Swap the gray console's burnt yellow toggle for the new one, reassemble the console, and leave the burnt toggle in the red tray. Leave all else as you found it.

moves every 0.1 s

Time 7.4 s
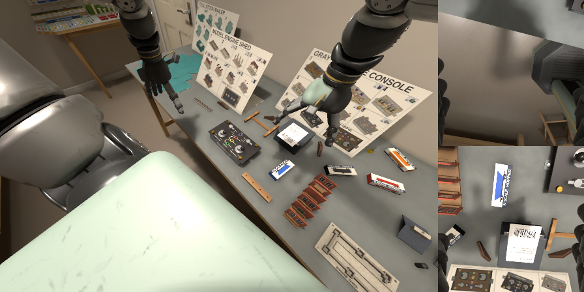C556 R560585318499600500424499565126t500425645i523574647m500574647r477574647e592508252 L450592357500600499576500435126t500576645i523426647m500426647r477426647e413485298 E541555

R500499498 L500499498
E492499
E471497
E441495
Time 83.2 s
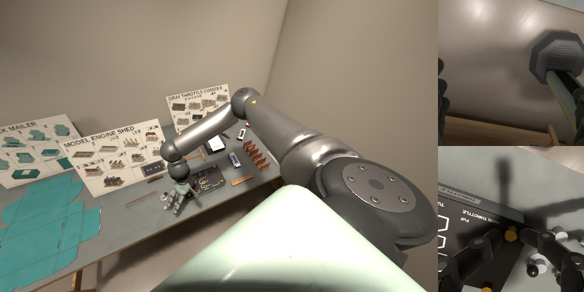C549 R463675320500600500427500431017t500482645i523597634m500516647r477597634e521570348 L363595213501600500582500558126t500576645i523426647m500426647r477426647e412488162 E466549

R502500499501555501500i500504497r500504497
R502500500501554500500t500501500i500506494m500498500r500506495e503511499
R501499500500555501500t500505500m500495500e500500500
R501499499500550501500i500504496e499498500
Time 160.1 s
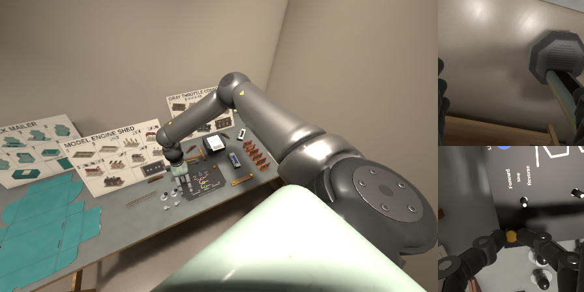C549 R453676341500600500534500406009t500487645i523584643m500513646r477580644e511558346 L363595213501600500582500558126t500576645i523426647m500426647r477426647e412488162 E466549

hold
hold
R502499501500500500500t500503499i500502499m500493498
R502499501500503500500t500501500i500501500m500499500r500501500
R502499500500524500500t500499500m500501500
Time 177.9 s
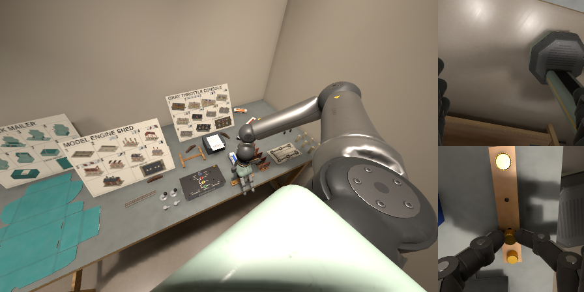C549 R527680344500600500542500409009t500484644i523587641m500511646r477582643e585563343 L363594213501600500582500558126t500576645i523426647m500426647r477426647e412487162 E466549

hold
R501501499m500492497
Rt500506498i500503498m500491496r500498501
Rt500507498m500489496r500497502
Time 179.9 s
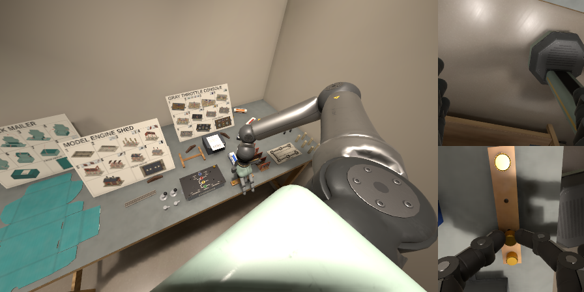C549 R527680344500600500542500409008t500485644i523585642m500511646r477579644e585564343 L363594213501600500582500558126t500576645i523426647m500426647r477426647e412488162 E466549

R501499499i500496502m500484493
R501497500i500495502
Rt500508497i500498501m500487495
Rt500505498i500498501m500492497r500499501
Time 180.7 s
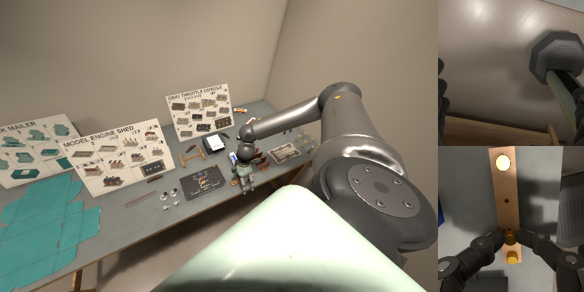C549 R527679344500600500542500409009t500485644i523580644m500511646r477580644e586563343 L363594213501600500582500558126t500576645i523426647m500426647r477426647e412487162 E466549

R501502499
hold
hold
hold
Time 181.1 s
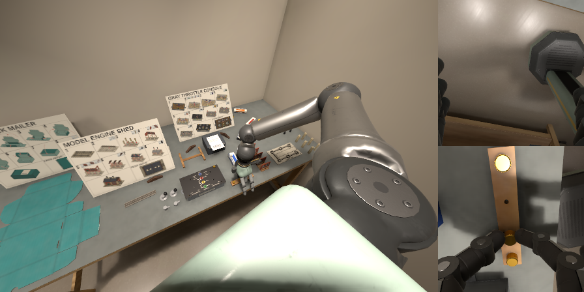C549 R527680344500600500542500409009t500485644i523581643m500511646r477581643e585564343 L363594213501600500582500558126t500576645i523426647m500426647r477426647e412487162 E466549

hold
R500502500
R500505500t500503499i500501500m500495498r500501500
Rt500501500i500501500m500498500
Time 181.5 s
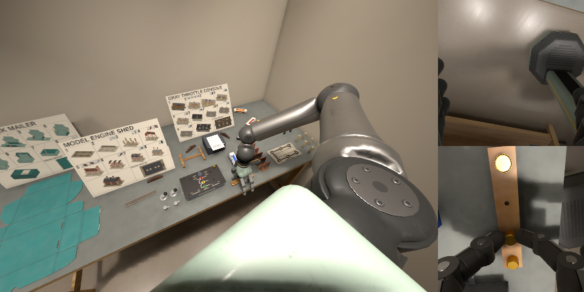C549 R527681344501600500542500409009t500485644i523582643m500511646r477581643e585564343 L363594213501600500582500558126t500576645i523426647m500426647r477426647e412487162 E466549

Rt500499500i500499500m500501500r500499500
R501500499i500499500r500499500
Rt500499500m500501500
Rt500499500m500502500
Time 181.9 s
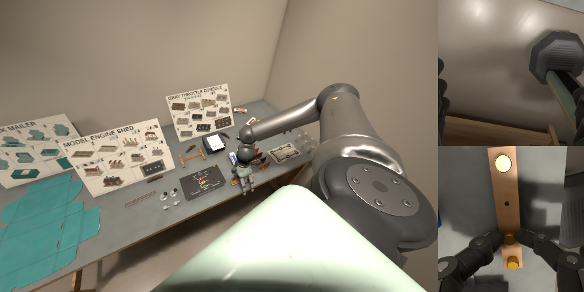C549 R527681344500600500542500409011t500483645i523581643m500512646r477581643e585564343 L363594213501600500582500558126t500576645i523426647m500426647r477426647e412487162 E466549

Rt500498499m500503500
Rt500497499m500504500
Rt500498500i500501499r500502499
R500499499t500499500i500510494m500503500r500511494
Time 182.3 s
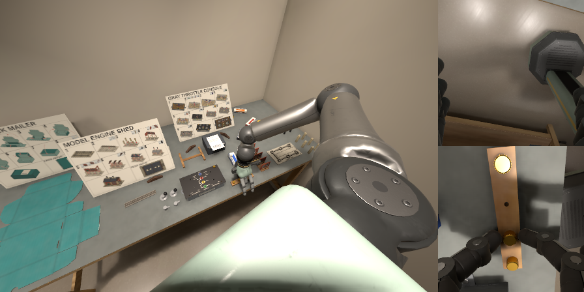C549 R527682344501600500542500409017t500481644i523582643m500515646r477582643e585564343 L363594213501600500582500558126t500576645i523426647m500426647r477426647e412488162 E466549

Ri500513492r500515491
Ri500513492
Ri500512492r500510493
Ri500510493r500507495
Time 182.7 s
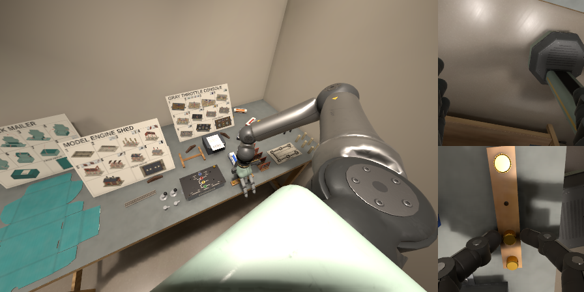C549 R527682344501600500542500409019t500481644i523595635m500517646r477596634e585564343 L363594213501600500582500558126t500576645i523426647m500426647r477426647e412487162 E466549

Ri500506495r500506496
R500497499i500503497r500504497
R499485500r500502498
R497472501500499501500t500498500m500503500r500501499
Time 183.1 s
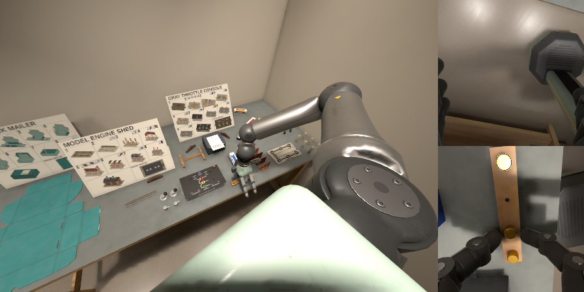C549 R526677344500600500542500409019t500481644i523602630m500517646r477600631e586563343 L363594213501600500582500558126t500576645i523426647m500426647r477426647e412487162 E466549

R486467506r500502498
R473470512500498500500r500504496
R460481518500497499500r500503497
R453494521500497499500r500503497
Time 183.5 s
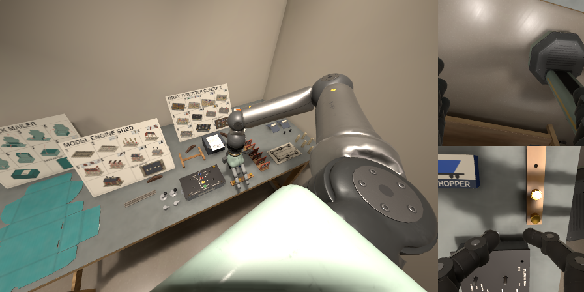C549 R513667350500600500545500411023t500479644i523602629m500520646r477600631e579559346 L363594213501600500582500558126t500576645i523426647m500426647r477426647e411487163 E466549

R450499522500497500500r500502498
R454500520500497500500
R463501516501497500500
R474503511501498501500
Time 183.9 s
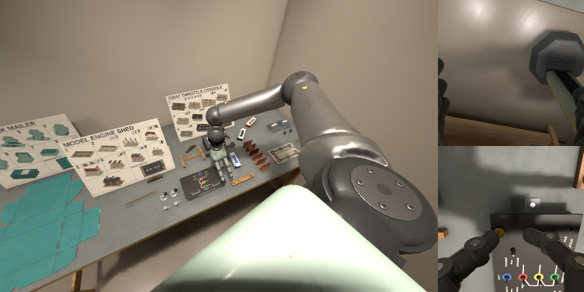C549 R495668358501600500549500413024t500479644i523602629m500520646r477600632e560560352 L363594213501600500582500558126t500576645i523426647m500426647r477426647e413487162 E466549

R486502506500499501500
hold
hold
hold
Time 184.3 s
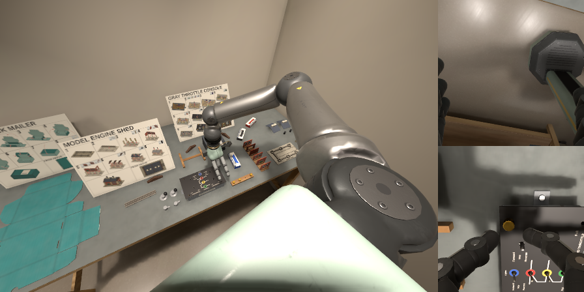C549 R492668359500600500550500413024t500479644i523602629m500520646r477600632e555561352 L363594213501600500582500558126t500576645i523426647m500426647r477426647e412487162 E466549

hold
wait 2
R502499500
hold
hold
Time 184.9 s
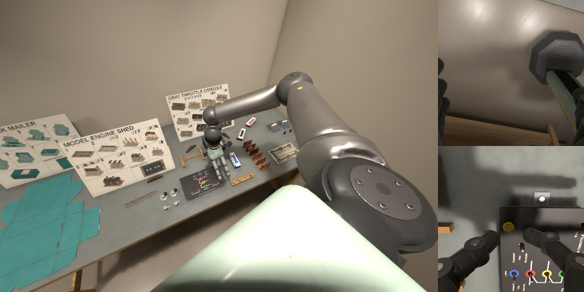C549 R493668360500600500550500413024t500479644i523602629m500520646r477600632e556561352 L363594213501600500582500558126t500576645i523426647m500426647r477426647e412487162 E466549

R501500499
hold
R500503499
R498509500t500503500i500499501m500495499r500502498
R498513500t500500501i500501500m500499500r500503497
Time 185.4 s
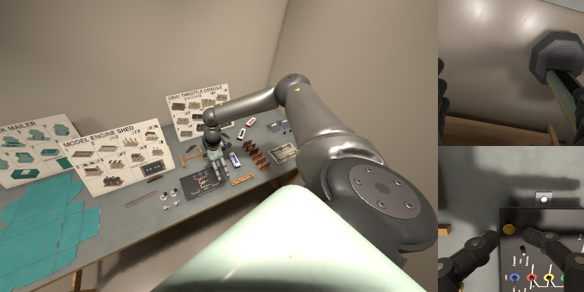C549 R492671360500600500550500413021t500480644i523602629m500518646r477599632e555562352 L363594213501600500582500558126t500576645i523426647m500426647r477426647e412487162 E466549

R499513500t500501500m500497499
R501509500t500506498i500497503m500491497r500501499
R501504499t500502500i500499501m500499500r500504497
Rt500506498i500497502m500493498r500502498
